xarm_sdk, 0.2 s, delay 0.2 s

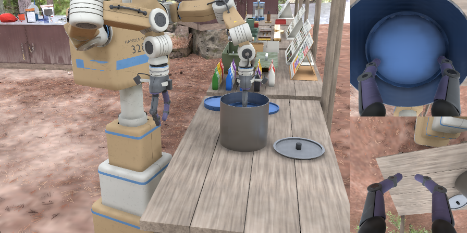R 344 -316 250, 0 0 -100, -8 100 0, 27, tips 0 -22 146, 0 21 146. L 461 138 149, 0 0 -100, 34 -94 0, 126, tips 0 74 145, 0 -73 146. Base. Camera 979 -1339 722, -46 81 -36, 87 48 -3
right.set_servo_cartesian([344.1, -316.5, 250.4, 179.9, -0.1, -175.5])
right.set_gripper_position(180)
right.move_thumb(0.0, -22.0, 145.7)
right.move_index(0.0, 21.4, 146.4)
left.set_servo_cartesian([461.3, 137.6, 149.2, 179.8, 0.1, 20.0])
left.set_gripper_position(850)
left.move_thumb(0.0, 73.7, 145.5)
left.move_index(0.0, -72.9, 145.5)
base.move(0.0, 0.0, 0.0)

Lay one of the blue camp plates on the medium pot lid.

right.set_servo_cartesian([344.5, -316.3, 250.3, 179.9, -0.1, -175.5])
right.set_gripper_position(182)
right.move_thumb(0.0, -22.1, 145.6)
right.move_index(0.0, 20.6, 146.2)
left.set_servo_cartesian([461.6, 138.4, 157.4, 179.7, 0.1, 20.0])
left.set_gripper_position(502)
left.move_thumb(0.0, 50.8, 150.4)
left.move_index(0.0, -39.7, 150.8)
base.move(-0.2, -0.2, 0.0)
